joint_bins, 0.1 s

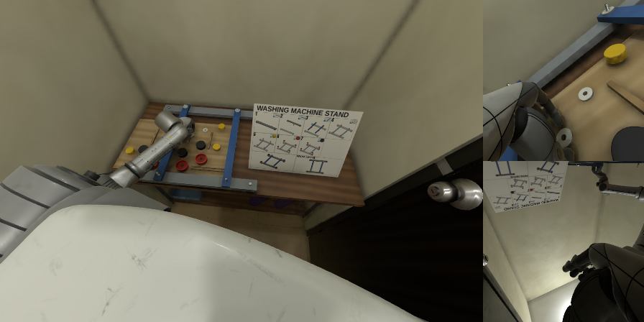R joints -58 13 -19 94 -10 101 -120, 79 -290 192, 44 -35 82, 51 85 9, 104, tips 9 -10 133, 25 112 135, 7 113 135, -11 113 131. L joints 3 41 -12 94 21 -55 33, 570 503 11, 0 0 -100, -97 -24 -1, 22, tips 15 -24 122, 17 -77 123, 7 -47 80, -11 -44 71. Torso joints 855. Base. Camera 113 27 719, 49 20 -85, 38 -93 0

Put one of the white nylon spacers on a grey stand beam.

128 128 128 128 128 128 128 255 128 128 128 128 128 128 128 128 128 128 128 128 128 128 128 128 128 128 128 42 128 126 128 128 130 128 128 128 128 128 128 128 128 128 128 128
